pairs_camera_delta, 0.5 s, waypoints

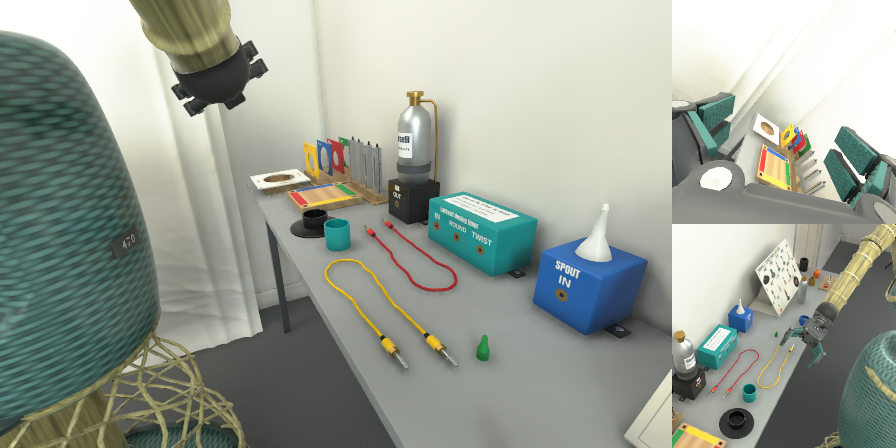R -205 -257 611, -25 -30 92, 84 -54 6, 112. Camera 365, -7 -92 -39

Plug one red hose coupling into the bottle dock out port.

position x=+7 y=-2 z=+2 rotation rx=-4.3 ry=+2.9 rz=-5.9 grip=-58
